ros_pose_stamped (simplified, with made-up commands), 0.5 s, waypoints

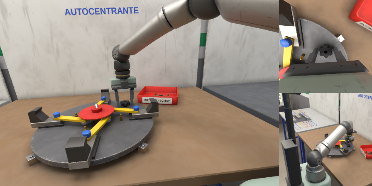R 609 354 54, -1 0 -100, 16 -99 0, 56. Camera -4 332 287, 95 -8 -30, -9 -99 -5
pose: {position: {x: 0.6090, y: 0.3543, z: 0.0535}, orientation: {x: -0.997, y: -0.079, z: 0.003, w: 0.000}}
gripper: {position: 0.0562}

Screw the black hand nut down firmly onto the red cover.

pose: {position: {x: 0.6095, y: 0.3539, z: 0.0535}, orientation: {x: -0.997, y: -0.079, z: 0.003, w: 0.000}}
gripper: {position: 0.0323}
